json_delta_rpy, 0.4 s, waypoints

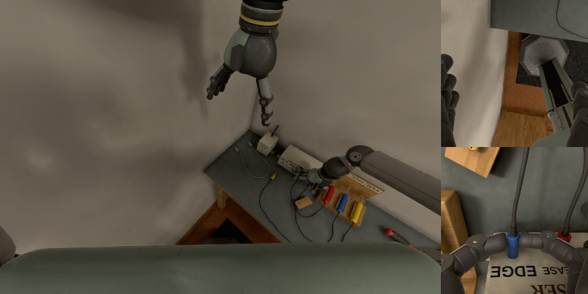R 428 -462 34, 13 -5 -99, 60 80 4, 9, tips 0 -15 128, 23 78 145, 0 11 131, -23 88 141. L 422 -55 534, 6 8 -99, -65 -75 -10, 126, tips 0 76 145, 23 -74 147, 0 -74 147, -23 -74 147. Base. Camera 129 -5 751, 60 -1 -80, -2 -100 0

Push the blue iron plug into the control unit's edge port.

{"right": {"position": {"x": -4.9, "y": 35.2, "z": 31.6}, "rotation": {"roll": -0.2, "pitch": -2.9, "yaw": 1.3}, "grip": 0.12, "thumb": {"thumb_x": 0.0, "thumb_y": -4.6, "thumb_z": -0.5}, "index": {"index_x": 0.0, "index_y": 6.5, "index_z": -3.0}, "middle": {"middle_x": 0.0, "middle_y": 4.9, "middle_z": -0.8}, "ring": {"ring_x": 0.0, "ring_y": 3.0, "ring_z": -1.9}}, "left": {"position": {"x": -0.3, "y": 0.5, "z": 0.1}}, "base": {"forward": -0.2, "left": 0.2, "turn_left": 0.0}}
